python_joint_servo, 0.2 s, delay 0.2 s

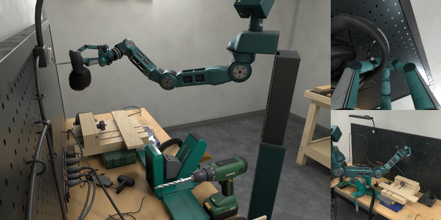R joints -12 73 61 59 -82 28, 763 309 1426, 79 61 3, 53 -72 45, 6, tips 0 -21 151, 5 3 148, -6 4 146. Torso joints 726. Camera -39 1188 1618, 36 -85 -38, -92 -39 0
arm.servo_j([-0.215, 1.272, 1.068, 1.030, -1.425, 0.487])
arm.gripper.move(0.006)
arm.move_thumb(0.000, -0.021, 0.151)
arm.move_index(0.005, 0.003, 0.148)
arm.move_middle(-0.006, 0.004, 0.146)
torso.move(0.726)

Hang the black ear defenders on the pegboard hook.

arm.servo_j([-0.229, 1.337, 0.810, 1.074, -1.356, 0.298])
arm.gripper.move(0.009)
arm.move_thumb(0.001, 0.011, 0.130)
arm.move_index(-0.004, -0.016, 0.136)
arm.move_middle(0.011, -0.012, 0.128)
